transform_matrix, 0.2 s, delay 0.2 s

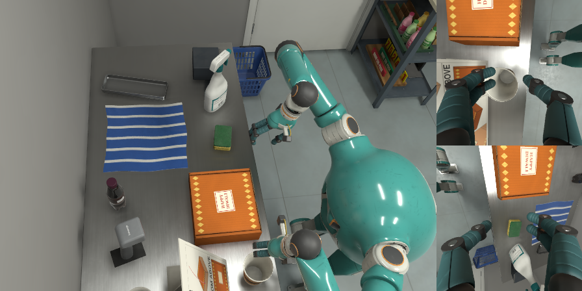R 383 -179 237, 32 0 -95, 95 -1 32, 59, tips 0 -39 145, 12 37 146, -12 38 146. L 422 153 169, 14 -26 -95, -99 1 -15, 46, tips 0 32 145, 12 -31 146, -12 -31 146. Base. Camera 698 478 1307, -13 -51 -85, -99 13 7
right matrix: 0.007 0.946 0.325 0.383 1.000 -0.007 -0.001 -0.179 0.001 0.325 -0.946 0.237; gripper: 0.059; thumb: 0.000 -0.039 0.145; index: 0.012 0.037 0.146; middle: -0.012 0.038 0.146
left matrix: -0.048 -0.988 0.144 0.422 -0.964 0.008 -0.264 0.153 0.260 -0.152 -0.954 0.169; gripper: 0.046; thumb: 0.000 0.032 0.145; index: 0.012 -0.031 0.146; middle: -0.012 -0.031 0.146
base: 0.000 0.000 0.000

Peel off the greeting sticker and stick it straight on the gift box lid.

done
